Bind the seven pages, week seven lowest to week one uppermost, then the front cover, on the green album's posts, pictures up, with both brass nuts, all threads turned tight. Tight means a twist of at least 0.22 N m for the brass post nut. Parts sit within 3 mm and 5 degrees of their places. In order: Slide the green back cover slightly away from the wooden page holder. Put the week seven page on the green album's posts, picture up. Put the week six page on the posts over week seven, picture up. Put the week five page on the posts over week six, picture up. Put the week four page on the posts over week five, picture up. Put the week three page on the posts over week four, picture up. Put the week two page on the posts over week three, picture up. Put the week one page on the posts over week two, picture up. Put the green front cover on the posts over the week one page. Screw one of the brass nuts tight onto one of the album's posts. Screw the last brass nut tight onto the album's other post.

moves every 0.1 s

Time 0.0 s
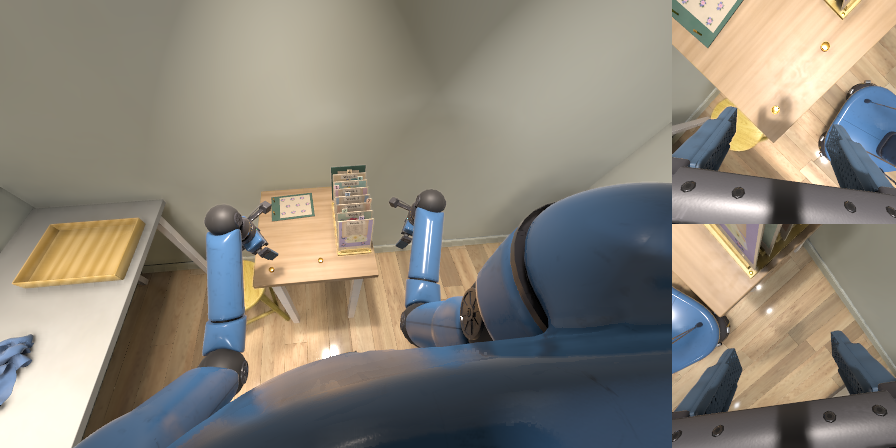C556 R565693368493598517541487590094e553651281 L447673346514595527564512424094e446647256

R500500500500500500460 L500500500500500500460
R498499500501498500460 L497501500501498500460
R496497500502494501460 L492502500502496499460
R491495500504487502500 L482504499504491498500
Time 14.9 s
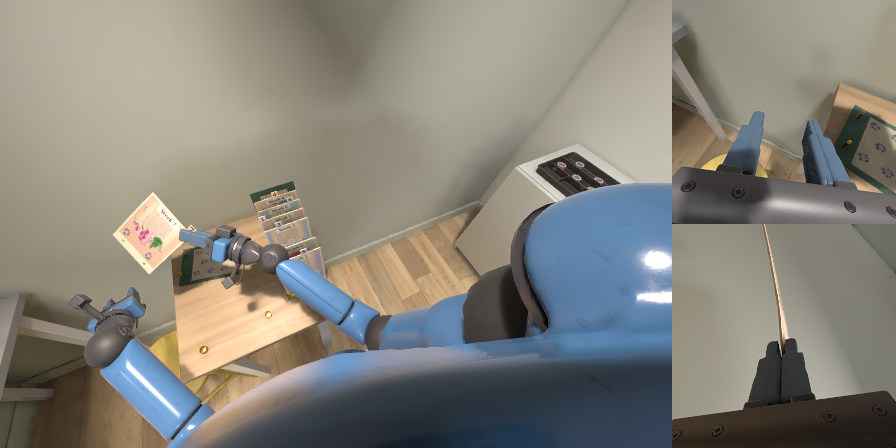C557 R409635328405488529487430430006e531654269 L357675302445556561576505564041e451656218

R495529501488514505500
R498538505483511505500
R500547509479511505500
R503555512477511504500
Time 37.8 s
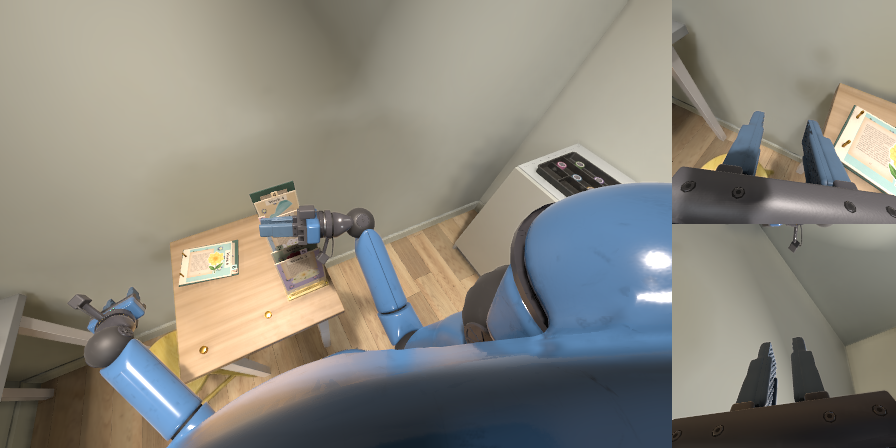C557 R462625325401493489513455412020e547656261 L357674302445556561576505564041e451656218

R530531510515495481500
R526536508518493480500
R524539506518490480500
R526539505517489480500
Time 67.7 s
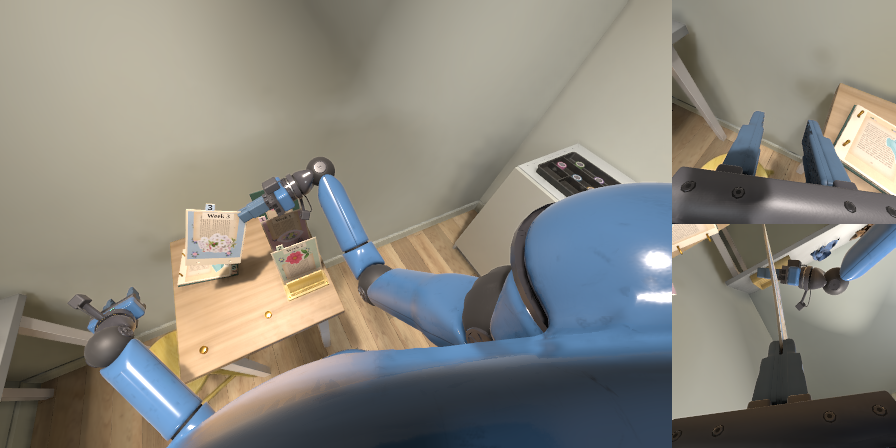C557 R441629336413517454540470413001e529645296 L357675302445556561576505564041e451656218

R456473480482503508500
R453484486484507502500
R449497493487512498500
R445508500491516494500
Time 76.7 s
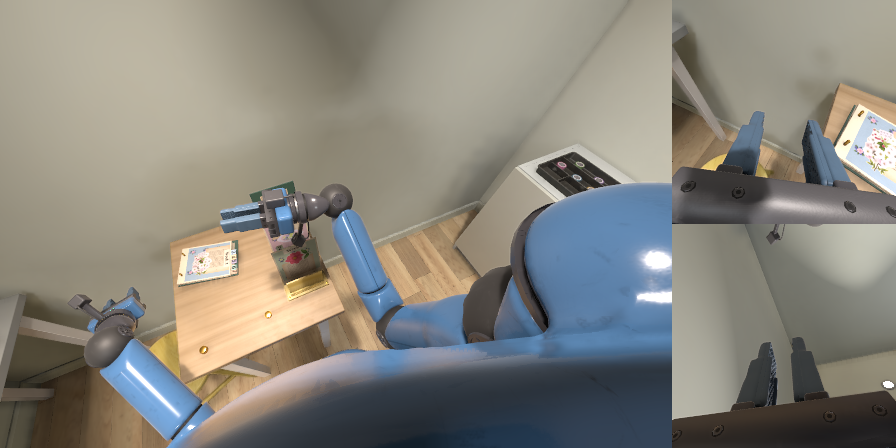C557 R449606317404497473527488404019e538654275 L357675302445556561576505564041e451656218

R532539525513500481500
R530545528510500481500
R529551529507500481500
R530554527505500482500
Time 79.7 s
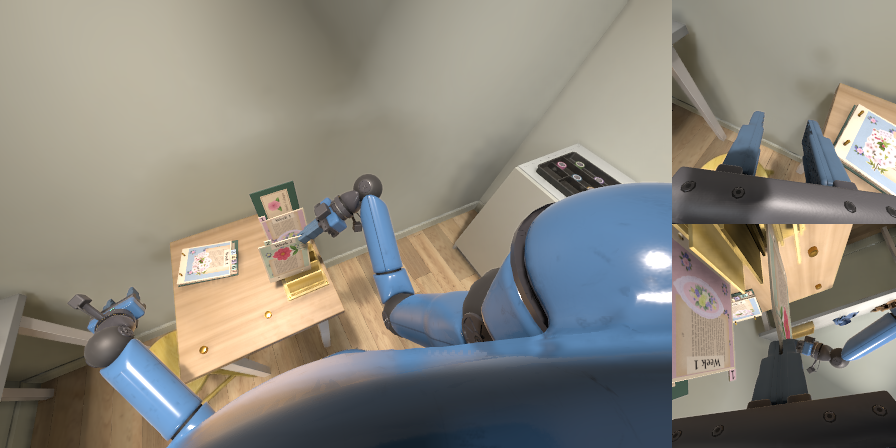C557 R477654334420551467530487406002e543653281 L357674302445556561576505564041e451656218

R462469483492501512500
R457466478488500514500
R455462474485499515500
R456462472482498515500
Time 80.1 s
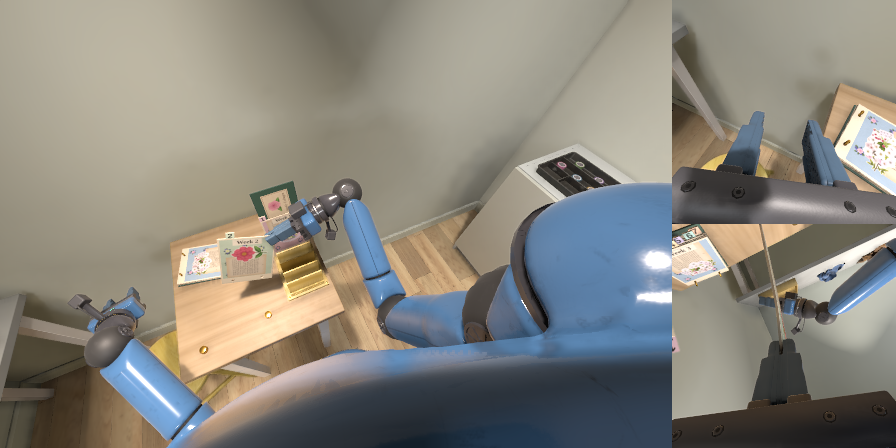C557 R460641326413530461534478408002e539653280 L357675302445556561576505564041e451656218

R458463473480499514500
R459469479480502510500
R458478488481505506500
R455489498482510502500
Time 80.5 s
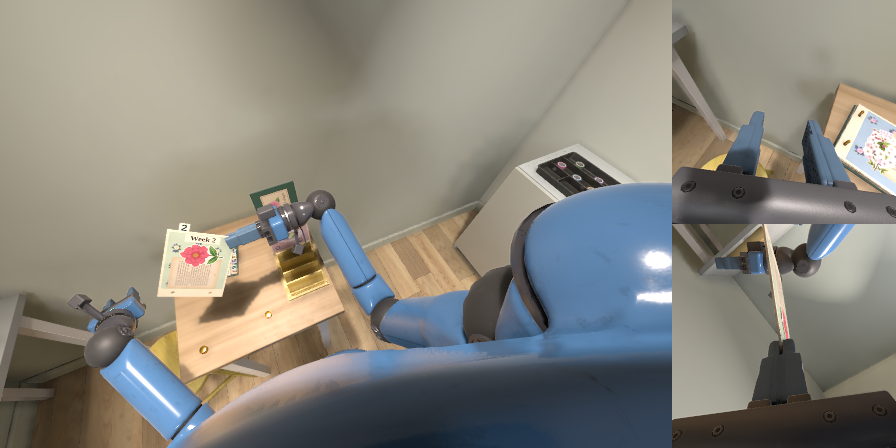C557 R439627317409502460535455418001e535653278 L357675302445556561576505564041e451656218

R452501508484515498500
R451512517488519495500
R451519524491524494500
R452521527494527495500
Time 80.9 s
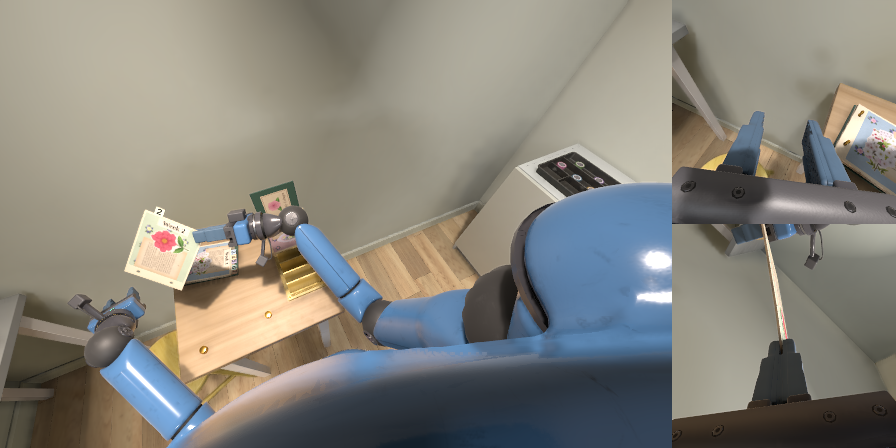C557 R417632325401502489507439421002e530652277 L357675302445556561576505564041e451656218

R456519526497527497500
R462515520498526500500
R468512514498524504500
R475513507496521507500
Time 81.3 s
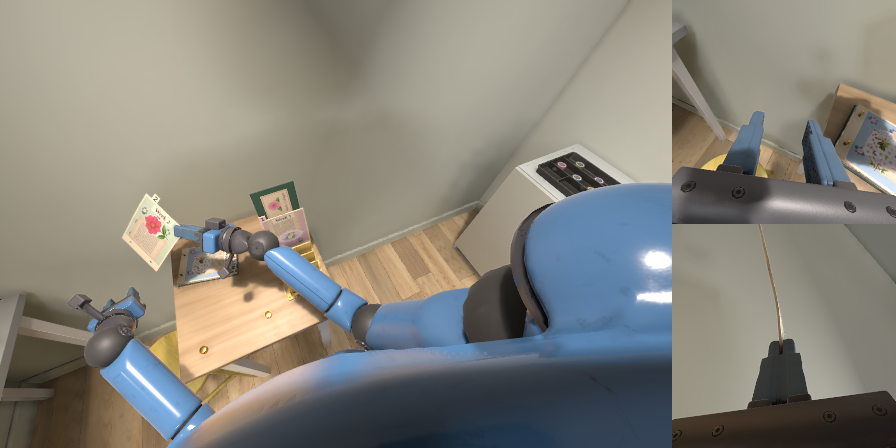C557 R401638333403499526481435426002e524651275 L357675302445556561576505564041e451656218

R482517502492517509500
R490526500488514509500
R496538500483511509500
R502547500480510509500
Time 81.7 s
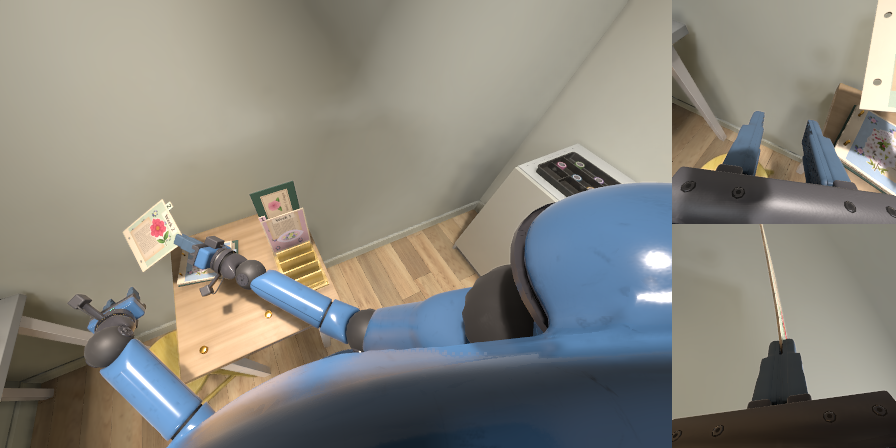C557 R397652333411494545479418447001e521650271 L357675302445556561576505564041e451656218

R508554502478511508500
R514557503478512507500
R517556502481512507500
R518550501484511506500
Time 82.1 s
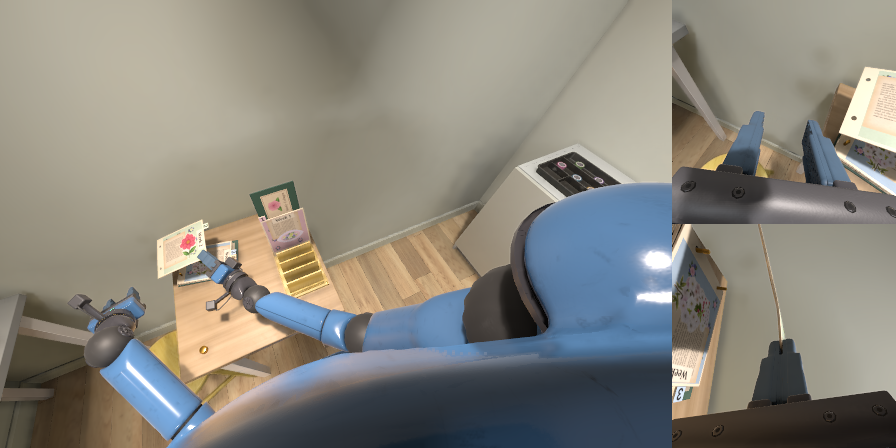C557 R403676334421500562483404478001e520650269 L357675302445556561576505564041e451656218

R517541500488509504500
R514531499491507503500
R510521499495505502500
R505513500497502501500
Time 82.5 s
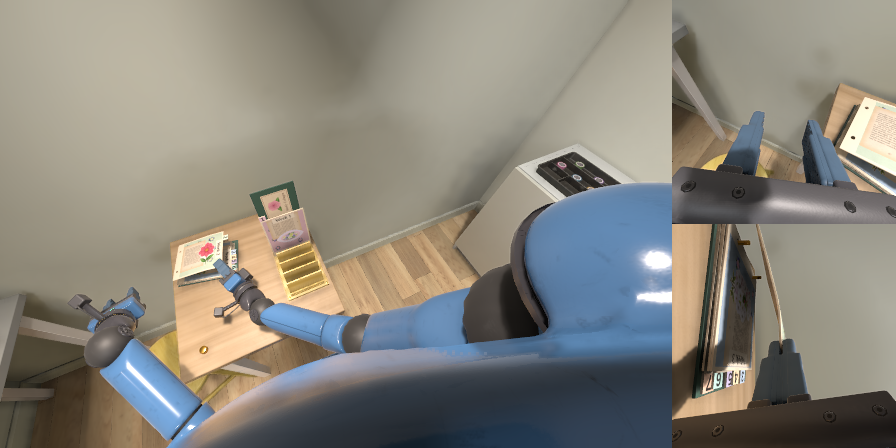C557 R409689334427504569486401491001e518650268 L357675302445556561576505564041e451656218

R502507500
R500502500500500500500
hold
hold
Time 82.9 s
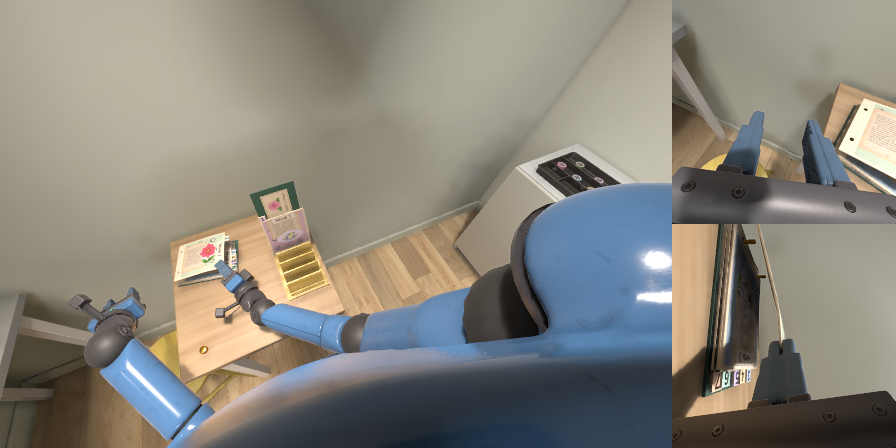C557 R409690334427504569486401491001e517650269 L357675302445556561576505564041e451656218

hold
R500500500
R500501500501500500500
R500503500
R500504500
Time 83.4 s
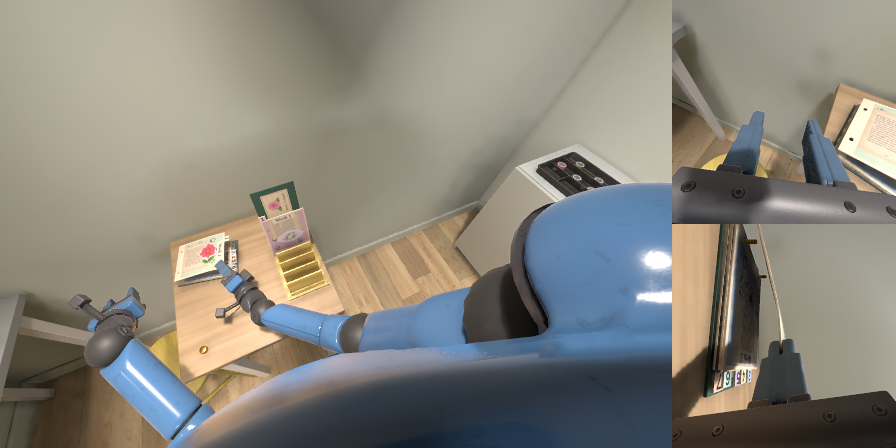C557 R409691334427503569486401490001e517649269 L357675302445556561576505564041e451656218

R500504500
R500503500
R501503500
R501502499
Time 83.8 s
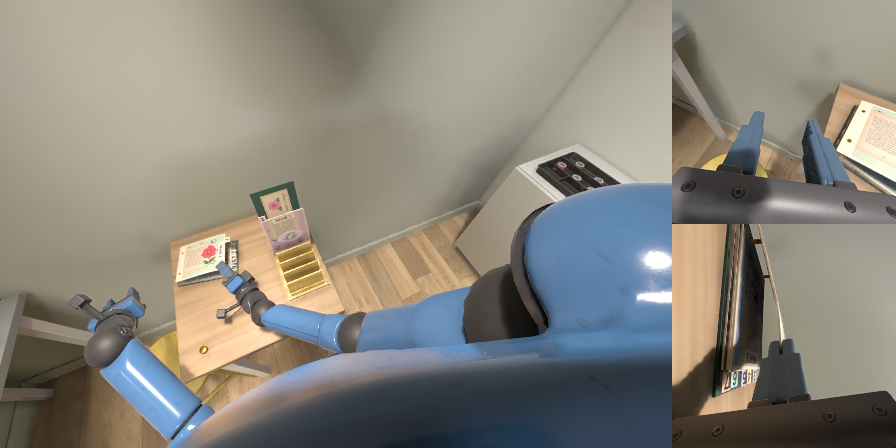C557 R409692334427503569486401490001e516649269 L357675302445556561576505564041e451656218

R500502500
R500502500
R500502500
R500502500
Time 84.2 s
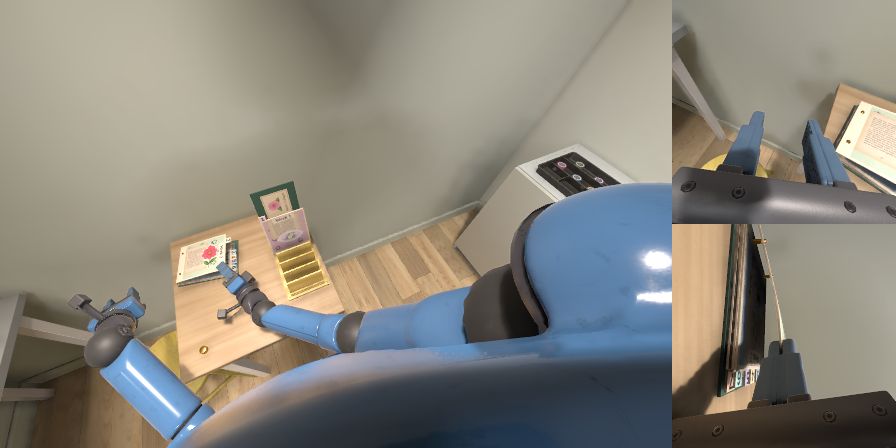C557 R409693334427503569486401490001e515649270 L357675302445556561576505564041e451656218

R500502500
R500502500
hold
hold
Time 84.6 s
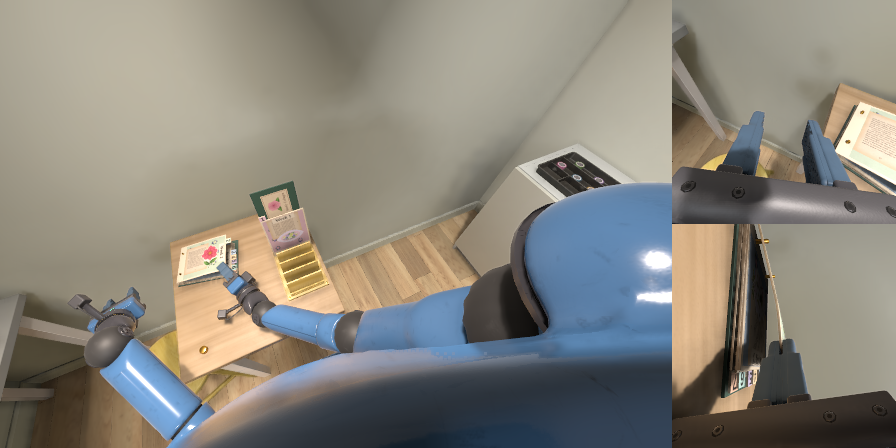C557 R409694334427503569486401490001e514648270 L357675302445556561576505564041e451656218

R500500500500499500518
hold
hold
hold
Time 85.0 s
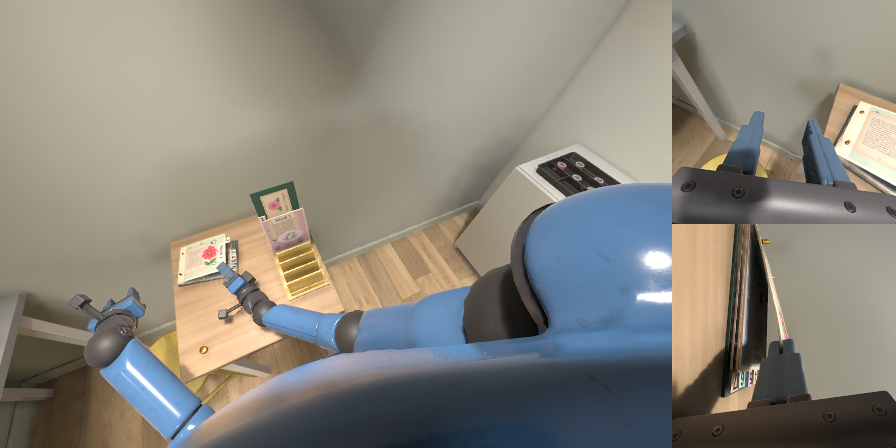C557 R409694334427503568486401490008e514648270 L357675302445556561576505564041e451656218

hold
hold
hold
R501500501499501499500
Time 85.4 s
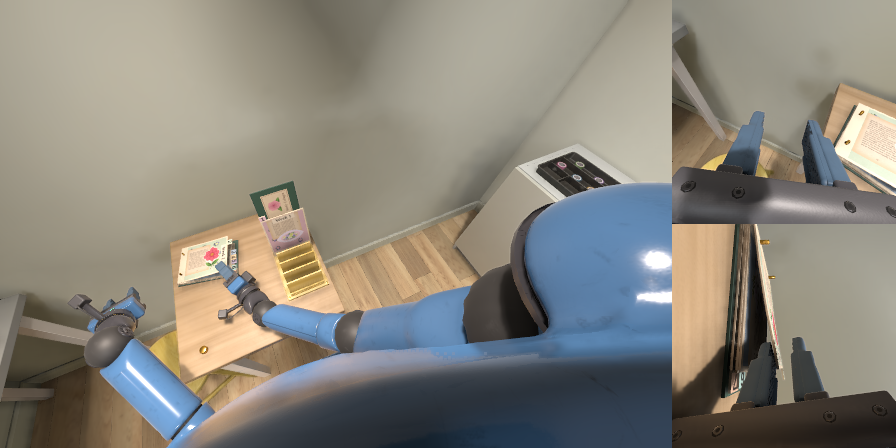C557 R409694334427503568486401490020e514648270 L357675302445556561576505564041e451656218

R502501502498502498500
R503503503496502497500
R503504503494503496500
R503504503491503496500
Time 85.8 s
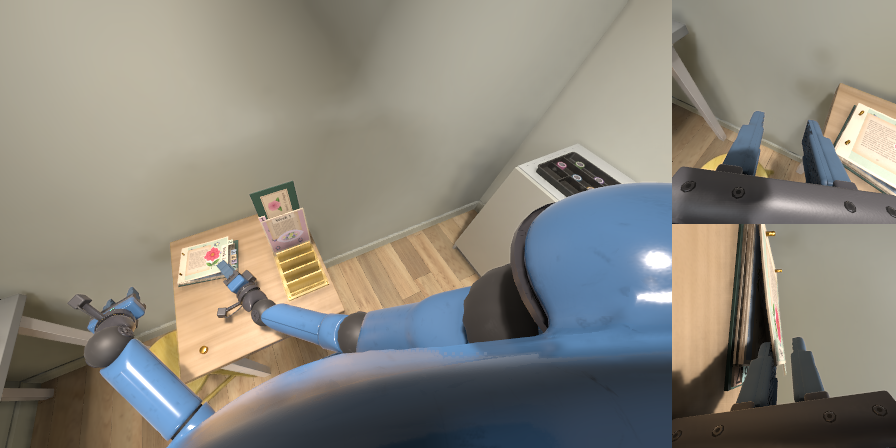C557 R410695335430511570482402497020e516649269 L357675302445556561576505564041e451656218

R503504502490502496500
R502504500489501495500
R501503498488501495500
R502502497489500496500
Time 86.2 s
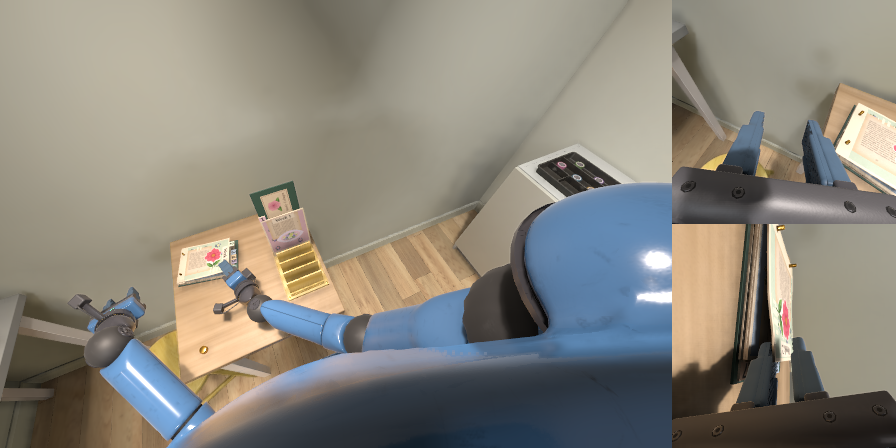C557 R410697335432527569476404514019e519650268 L357675302445556561576505564041e451656218

R504503496490500496500
R506502496492500497500
R509501495494499498500
R511498493496499498500
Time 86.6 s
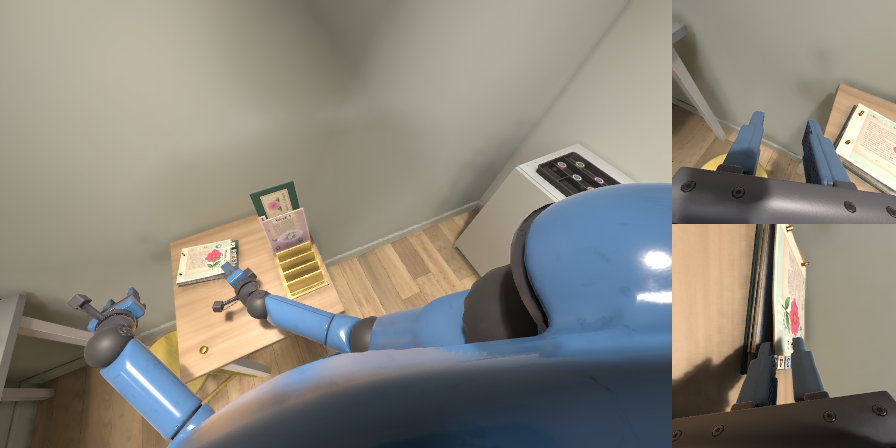C557 R413698333433538564471408526019e524652267 L357675302445556561576505564041e451656218

R512492494
R511485496501499500500
R508477498503498501500
R503467501508498503500
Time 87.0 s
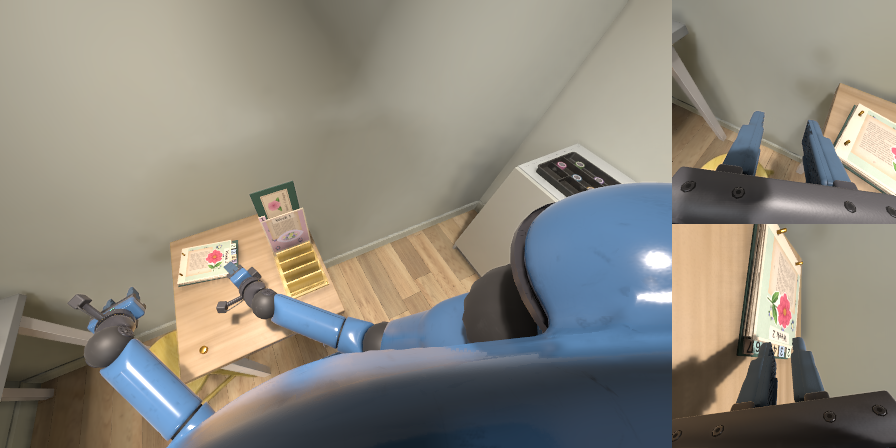C557 R418691331432538563471408525019e530654265 L357675302445556561576505564041e451656218

R499458505512496504500
R496448508517495504500
R495441509521494505500
R495437509525493506500
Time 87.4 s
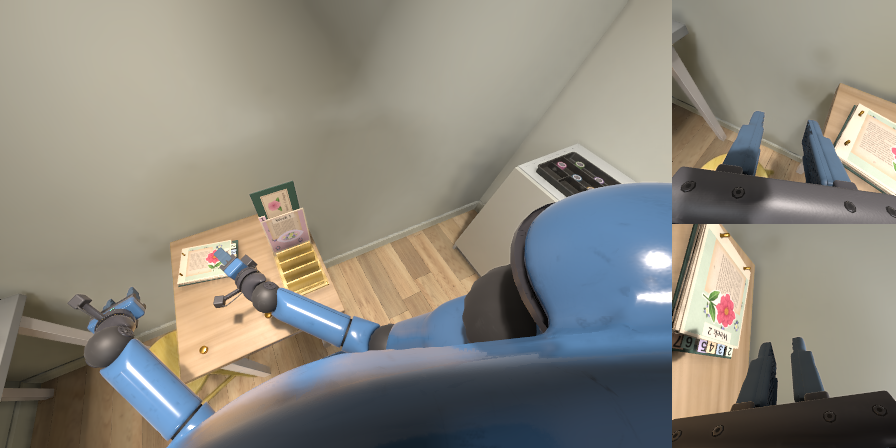C557 R417673333427522565474403503019e533654264 L357675302445556561576505564041e451656218

R497435508527493506500
R499434509528493506500
R501435510528492506500
R505439513527490505500
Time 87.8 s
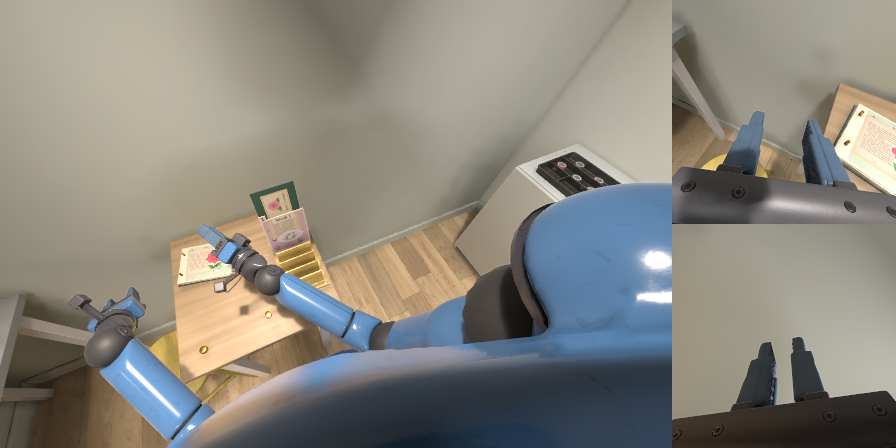C557 R416641338419486556485411456019e533654266 L357675302445556561576505564041e451656218

R509445515527489504500
R514453517526487501500
R518464518525486498500
R524480518522485493500
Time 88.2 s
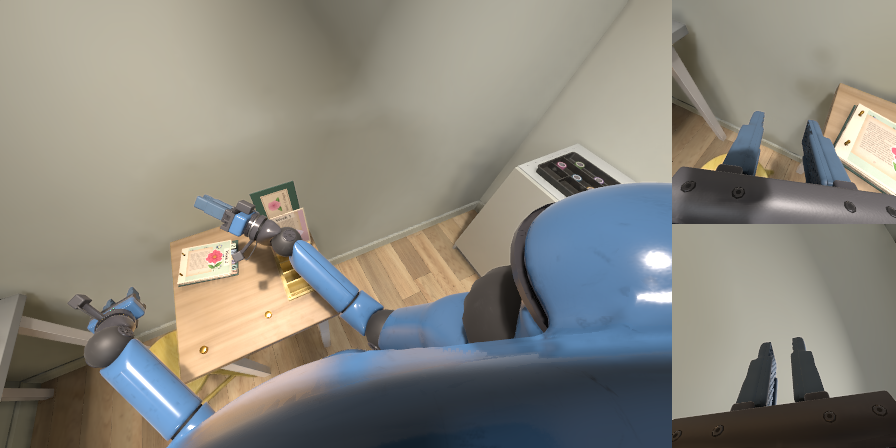C557 R421622344411468534496432427019e532653273 L357675302445556561576505564041e451656218

R529493518520485488500
R535506518517485483500
R541517518514487480500
R546524518511489478500
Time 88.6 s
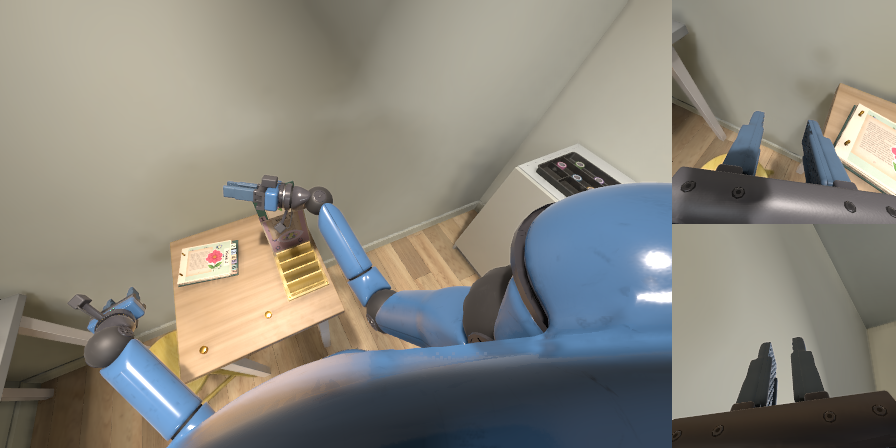C557 R435621352402483505503456410019e534651284 L357675302445556561576505564041e451656218

R549528517508490477500
R547530515506491477500
R542530512507491478500
R536529509509489479500
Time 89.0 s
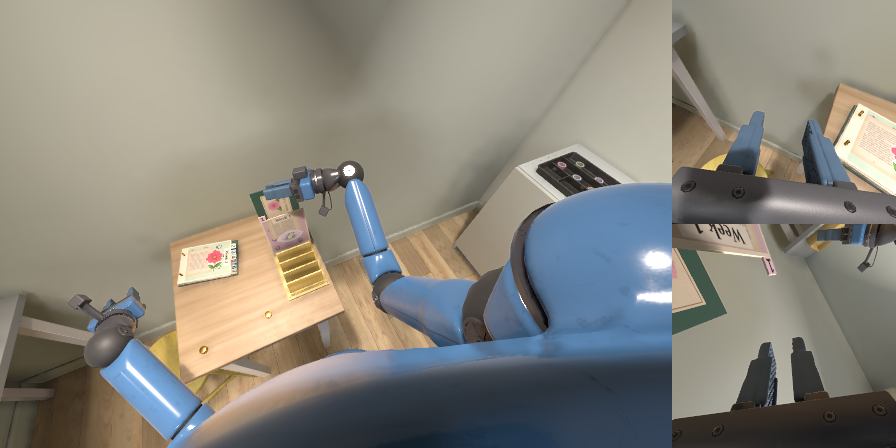C557 R459635360403522490502467406019e537648293 L357674302445556561576505564041e451656218

R530528506510487480500
R523526503511485482500
R517524501512483485500
R514522500511482487500
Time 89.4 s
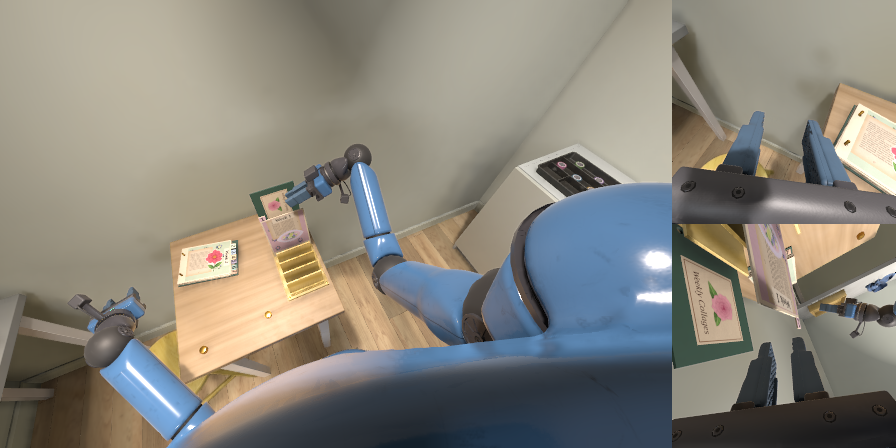C557 R470647362417550476516481403019e537643302 L357675302445556561576505564041e451656218

R512521499508484489500
R510519498504487492500
R508517497502490494500
R505515497500493496500
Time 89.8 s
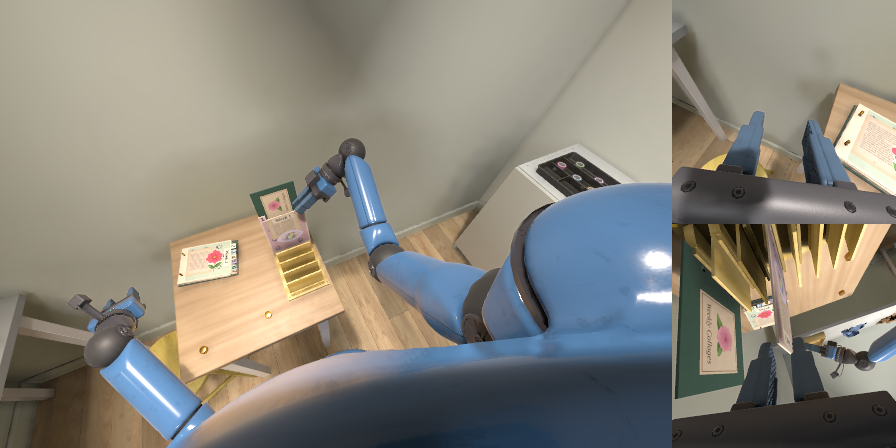C557 R475656361430562464534485407019e535640307 L357675302445556561576505564041e451656218

R503513497499496498500
R501508498
R500505499500500499500
R500502499
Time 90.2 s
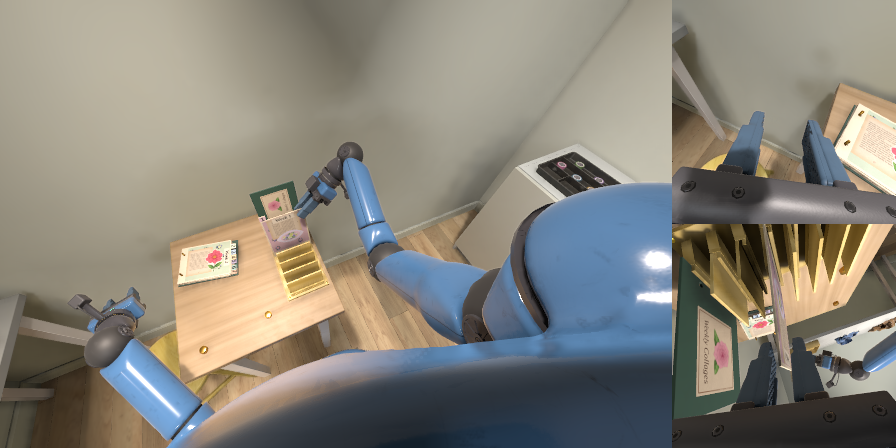C557 R476660360433563461537483409019e535640308 L357675302445556561576505564041e451656218

hold
hold
hold
R500500500499500500480
hold
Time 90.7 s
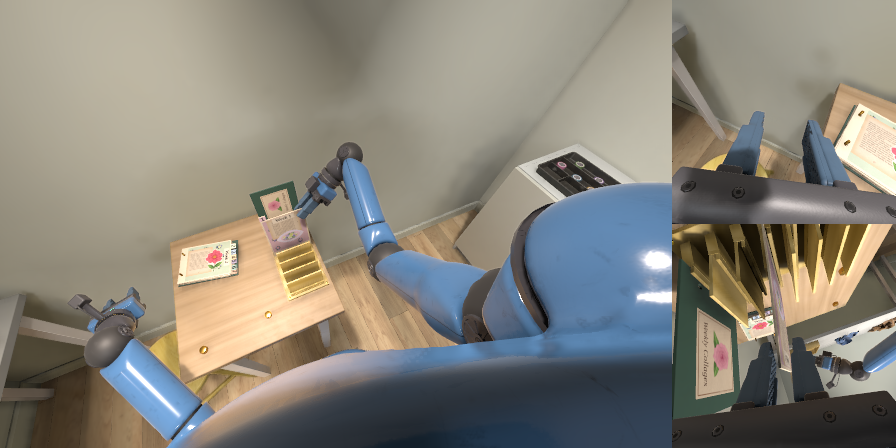C557 R476660360433563461537482409019e535640308 L357675302445556561576505564041e451656218

hold
hold
hold
hold
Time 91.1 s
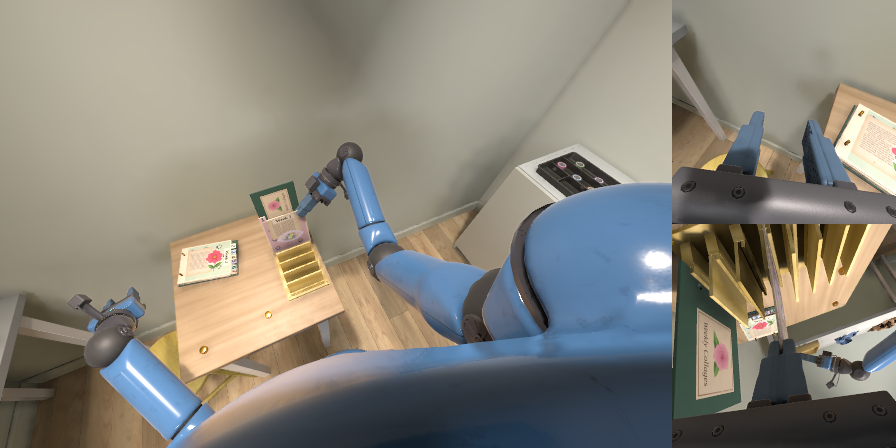C557 R476660360433563460537482409002e535639308 L357675302445556561576505564041e451656218

R500498500501500500500
R500496500
R497493500501501501500
R493489499500501502500
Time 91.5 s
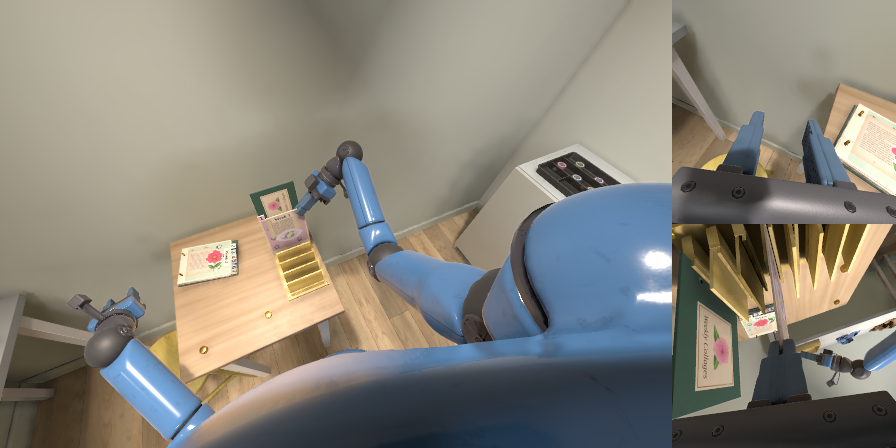C557 R475658360432563462536484408002e535640308 L357675302445556561576505564041e451656218

R486485497499500503500
R477481495499500504500
R467478491497499505500
R458477487495498506500
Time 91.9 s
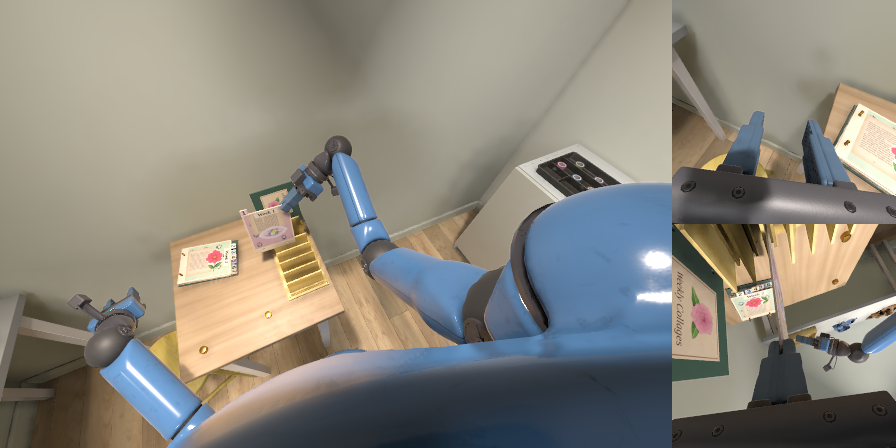C557 R463649357429557459539483409002e531638309 L357674302445556561576505564041e451656218

R452477482492497506500
R448476477490497506500
R446476474489496506500
R447475472489496505500
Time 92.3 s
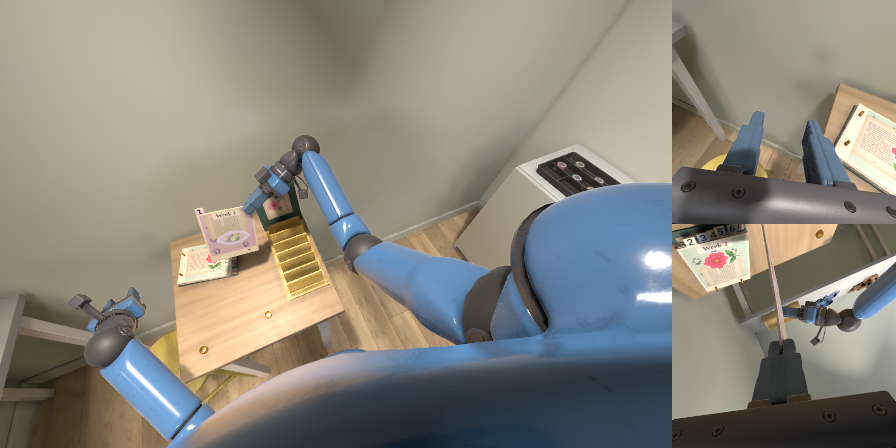C557 R439639347427543447546473415002e521633310 L357675302445556561576505564041e451656218

R449478472489498504500
R450483474489502501500
R452488479491507498500
R453494484493511496500
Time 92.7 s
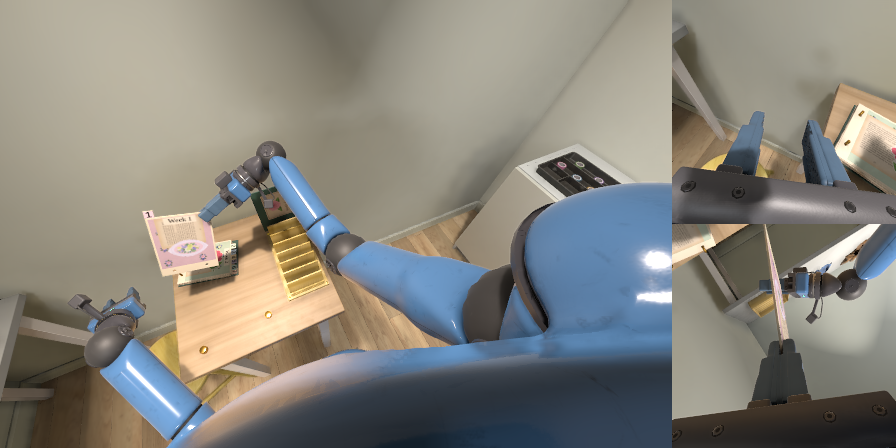C557 R419632338425535444543462418002e510630309 L357675302445556561576505564041e451656218

R455499491494516495500
R457504498496522494500
R460504504497526495500
R462500507497527497500
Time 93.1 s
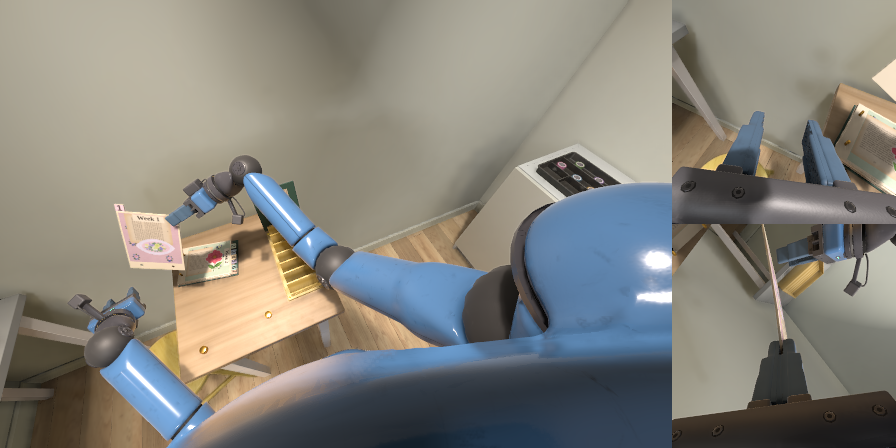C557 R400633337414538466514453413002e505631302 L357675302445556561576505564041e451656218

R465495507497527500500
R468488506498528505500
R473481504498526509500
R478476501497524513500
